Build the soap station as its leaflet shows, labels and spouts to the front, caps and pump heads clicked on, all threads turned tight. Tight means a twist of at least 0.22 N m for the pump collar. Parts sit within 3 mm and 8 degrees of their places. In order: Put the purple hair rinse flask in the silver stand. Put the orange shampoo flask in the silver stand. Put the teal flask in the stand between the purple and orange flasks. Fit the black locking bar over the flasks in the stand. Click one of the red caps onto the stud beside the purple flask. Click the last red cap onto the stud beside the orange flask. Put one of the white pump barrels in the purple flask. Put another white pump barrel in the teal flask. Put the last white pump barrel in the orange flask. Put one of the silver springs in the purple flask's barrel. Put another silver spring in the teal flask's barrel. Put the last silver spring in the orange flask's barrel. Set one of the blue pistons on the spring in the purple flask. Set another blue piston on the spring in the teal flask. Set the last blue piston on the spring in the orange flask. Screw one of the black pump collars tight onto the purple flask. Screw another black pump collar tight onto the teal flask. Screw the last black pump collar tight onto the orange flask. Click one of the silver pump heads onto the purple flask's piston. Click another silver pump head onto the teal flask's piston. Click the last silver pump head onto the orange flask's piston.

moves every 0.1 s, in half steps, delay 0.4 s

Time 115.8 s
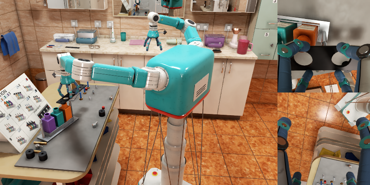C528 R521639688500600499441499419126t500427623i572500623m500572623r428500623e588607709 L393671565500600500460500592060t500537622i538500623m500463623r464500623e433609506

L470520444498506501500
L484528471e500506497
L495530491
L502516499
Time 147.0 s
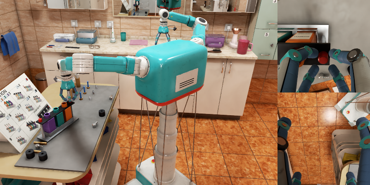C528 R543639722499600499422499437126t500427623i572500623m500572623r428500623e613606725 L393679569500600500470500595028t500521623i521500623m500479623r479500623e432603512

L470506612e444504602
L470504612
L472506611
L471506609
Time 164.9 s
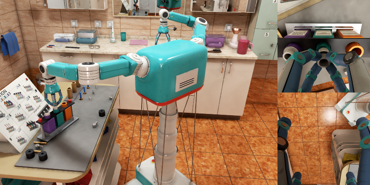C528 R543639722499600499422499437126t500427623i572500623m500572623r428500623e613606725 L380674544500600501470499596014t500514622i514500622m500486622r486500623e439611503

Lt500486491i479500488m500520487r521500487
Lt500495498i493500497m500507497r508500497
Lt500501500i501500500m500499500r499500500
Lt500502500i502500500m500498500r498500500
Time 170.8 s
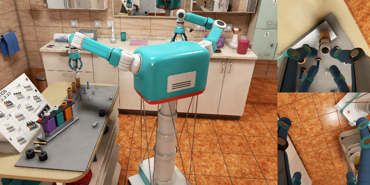C528 R573639718499600499409499460126t500427623i572500623m500572623r428500623e642607702 L380676676500600500496500600033t500523623i523500623m500477623r477500623e409606612

L502498499
L500506497
L500516497e502502506
L502520499
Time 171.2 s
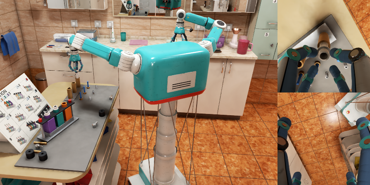C528 R573639717499600499409499460126t500427623i572500623m500572623r428500623e642607702 L380678676500600500496500600033t500523623i523500623m500477623r477500623e409608612

L502516499t500497500i496500500m500503500r504500500
L500512497t500496500i495500500m500504500r505500500
Lr505500500
L502498499t500496500i495500500m500504500r505500500
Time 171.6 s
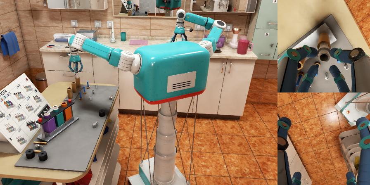C528 R573639717499600499409499460126t500427623i572500623m500572623r428500623e642607702 L380681676500600500496500600033t500523623i523500623m500477623r477500623e409608613

Lt500496500i495500500m500504500r505500500
Lt500496500i495500500m500504500r505500500
Lt500496500i495500500m500504500r506500500
Lt500496500i500500499m500504500r501500499
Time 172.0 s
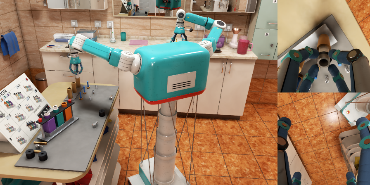C528 R573639717499600499409499460126t500427623i572500623m500572623r428500623e642607702 L380684676500600500496500600026t500519623i519500623m500479623r480500623e409609613

Lt500498499i494500497m500504498r506500497
Lt500491495i483500491m500515492r517500491
Lt500484490i473500484m500525484r527500483
L500498497t500482488i472500481m500527482r529500480
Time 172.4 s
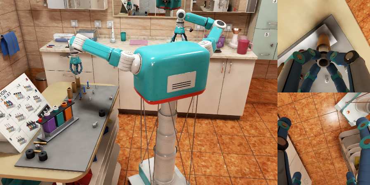C528 R573639717499600499409499460126t500427623i572500623m500572623r428500623e642607702 L380683676500600500496500600019t500515623i516500624m500483623r484500624e409609613

Lm500526483
Lr528500481
Lt500483490
hold
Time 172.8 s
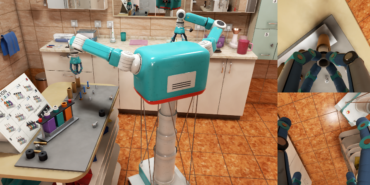C528 R573639717499600499409499460126t500427623i572500623m500572623r428500623e642607702 L380684676500600500496500600015t500514622i514500623m500485622r486500623e409609613

hold
L500480497
L500460497
L502436499
L502418499
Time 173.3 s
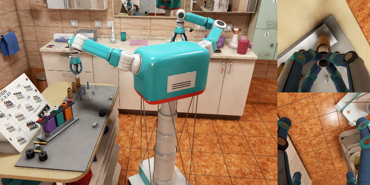C528 R573639717499600499409499460126t500427623i572500623m500572623r428500623e642607702 L380684676500600500496500600015t500513622i514500622m500485622r486500623e409609613

L502412499
L502414499
L502430499
L502452499
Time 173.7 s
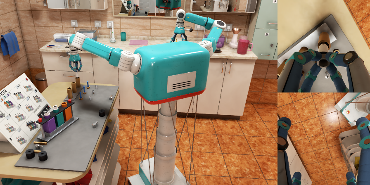C528 R573639717499600499409499460126t500427623i572500623m500572623r428500623e642607702 L380676676500600500496500600015t500513622i514500622m500485622r486500623e409606612

L500476497
L502490499
hold
hold
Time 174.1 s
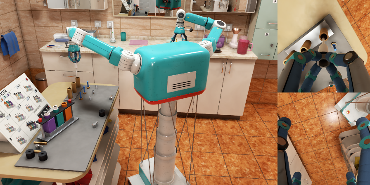C528 R573639717499600499409499460126t500427623i572500623m500572623r428500623e642607702 L380659676500600501496499600015t500513622i514500622m500485622r486500623e411599611

B500500501
B500500510
B499500526
L498498494 B498500544
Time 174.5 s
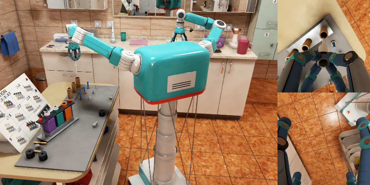C528 R573639717499600499409499460126t500427623i572500623m500572623r428500623e642607702 L380656676500600500496500600015t500513622i514500622m500485622r486500623e411598611

R499496496 B498502556
L499498496 B498504560
R497498503 B498505559
L500496500 B498507552
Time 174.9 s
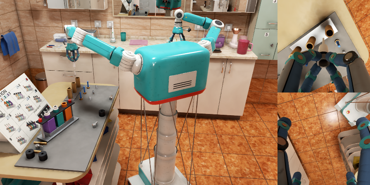C528 R568639719499600499411499455126t500427623i572500623m500572623r428500623e639607705 L377656668500600500491500600014t500513622i514500622m500485622r486500623e411598607

B499509537
R502498499 L501498502 B500511519
R503500500
L504496502
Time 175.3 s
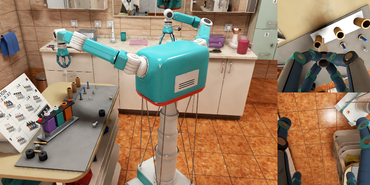C528 R549639721499600499420499441126t500427623i572500623m500572623r428500623e621607719 L369656638500600500474500597014t500513622i514500622m500485622r486500623e413598584

L504494499
R503496497
hold
hold
